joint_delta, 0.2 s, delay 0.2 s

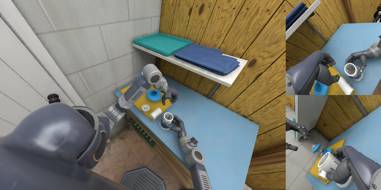R joints -79 -5 54 83 108 -23 -19, 465 71 72, 10 99 -9, 99 -10 0, 53, tips 16 12 124, 21 80 125, 4 81 125, -13 85 122, -27 80 109. L joints 30 49 -43 107 48 -99 1, 483 108 213, -2 -1 -100, -78 62 1, 36, tips 15 -21 125, 21 -73 126, 4 -73 125, -13 -73 122, -28 -75 109. Torso joints 605. Base. Camera 101 43 648, 59 37 -72, 53 -85 0

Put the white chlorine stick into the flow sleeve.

R500500500500500499500485t500539490i499481497m500489498r501495500l500498500 L513527514258700495122534t500517500i500484500m500483500r500484500l501486500 B500500500
